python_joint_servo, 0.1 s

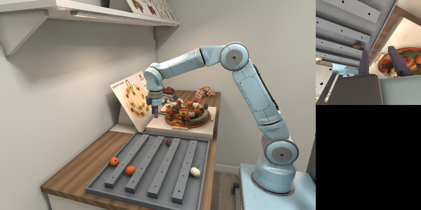R joints 2 24 1 87 -23 81 -57, 580 -9 1005, 2 1 -100, 55 -84 1, 42. Torso joints 408. Base. Camera 291 802 1363, 30 -89 -34, -95 -31 -4
arm.servo_j([0.029, 0.416, 0.014, 1.514, -0.401, 1.408, -0.997])
arm.gripper.move(0.042)
torso.move(0.408)
base.move(0.000, 0.000, 0.000)

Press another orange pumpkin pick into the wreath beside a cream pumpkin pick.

arm.servo_j([-0.118, 0.479, -0.004, 1.418, -0.473, 1.541, -0.770])
